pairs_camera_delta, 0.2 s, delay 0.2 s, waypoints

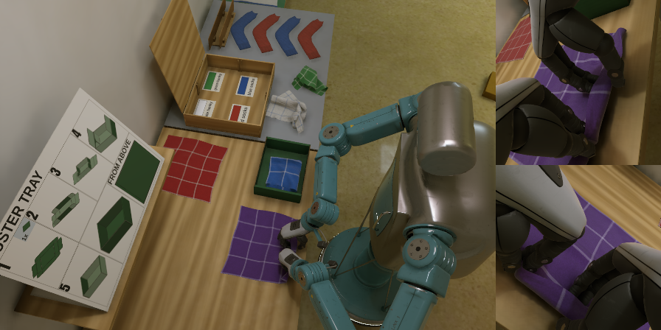R 160 279 1272, 17 67 72, -96 -5 27, 26, tips 16 28 123, 21 68 125, 4 70 125. L 139 344 1231, 6 58 81, 60 63 -49, 0, tips 15 -43 126, 22 -52 126, 6 -50 126. Base. Camera 1256, 0 -52 -85

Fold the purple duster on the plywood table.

R: position x=+6 y=+2 z=-1 rotation rx=+0.0 ry=+0.1 rz=-0.1 grip=-17 thumb thumb_x=+1 thumb_y=+14 thumb_z=-3 index index_x=-1 index_y=-11 index_z=-2 middle middle_x=+0 middle_y=-7 middle_z=-2 | L: position x=+0 y=+0 z=-1 rotation rx=-0.4 ry=+0.2 rz=+0.2 thumb thumb_x=+4 thumb_y=-34 thumb_z=-16 index index_x=-3 index_y=+23 index_z=-11 middle middle_x=-1 middle_y=+12 middle_z=-7 | base forward=+0 left=+0 turn_left=+0.0
